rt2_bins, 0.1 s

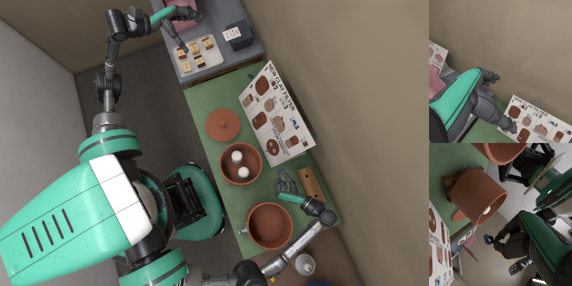R 544 -103 269, 24 96 -17, -93 17 -32, 0, tips 15 39 124, 17 53 126, 6 45 62, -10 43 56, -22 42 51. L 450 402 568, 56 -54 -63, -74 -66 -10, 96, tips 15 12 123, 21 -106 124, 4 -106 125, -13 -107 122, -28 -104 102. Base. Camera 342 -112 1191, 3 25 -97, 90 -43 -9

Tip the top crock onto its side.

0 128 128 128 129 130 126 255 128 128 128 128 128 128 128 128 128 128 128 128 128 128 128 128 128 128 128 128 128 0 128 128 128 128 128 128 128 128 128 128 128 128 128 128 128 128 128 128
